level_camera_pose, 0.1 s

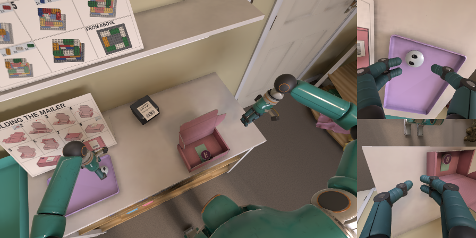R 313 731 398, -31 94 -16, -85 -34 -40, 15, tips 0 -17 146, 12 15 146, -12 15 146. L -372 832 211, 0 100 -1, 61 0 -79, 56, tips 0 37 135, 12 -36 136, -12 -36 136. Base. Camera 891, -1 87 49, 100 1 0
R578683349469594484415466460015t500500500i500500500m500500500 L407708303500600499561500421056t500500500i500500500m500500500 B500500500

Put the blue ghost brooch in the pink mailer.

L406710303500600499571500430056
